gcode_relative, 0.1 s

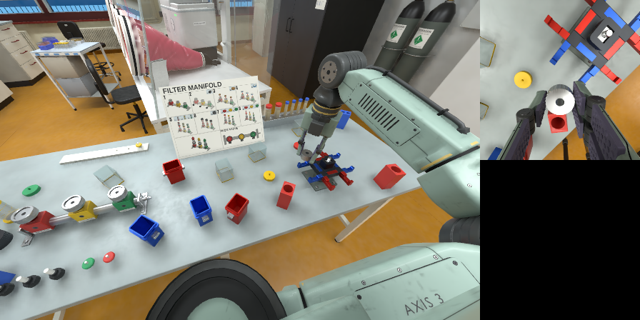R 549 -346 174, 1 1 -100, -78 -63 -1, 33. Base. Head -17 46. Camera 233 -24 549, 67 -20 -72, -29 -96 0

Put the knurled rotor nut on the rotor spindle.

G91 G1 X-0.8 Y-23.2 Z-0.6 A0.1 B0.0 C2.3 S0.0
